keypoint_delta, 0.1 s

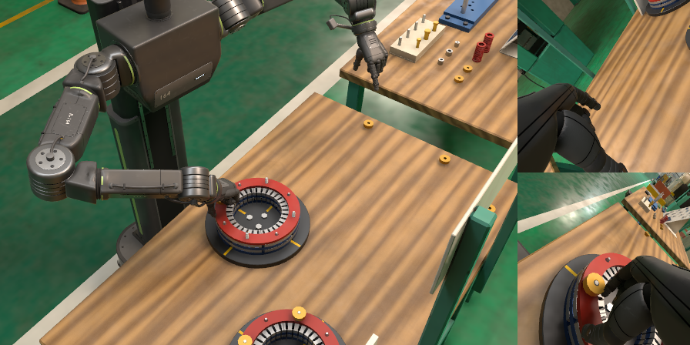R -103 1091 925, 0 100 0, 57 0 82, 26, tips 13 12 104, 11 64 105, 6 37 62, -8 34 55, -18 33 50. L 277 935 1240, 0 100 -1, -44 1 90, 61, tips 13 11 103, 12 -89 103, 5 -37 62, -9 -34 55, -18 -33 50. Base. Camera 1172, -1 72 69, 100 1 0

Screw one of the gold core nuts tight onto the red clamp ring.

R488500489504501506496501495t500500500i502487498m500500500r500500500l500500499 L498499499498500503502500495t500500500m500501500r500500499l500500500 B500500500
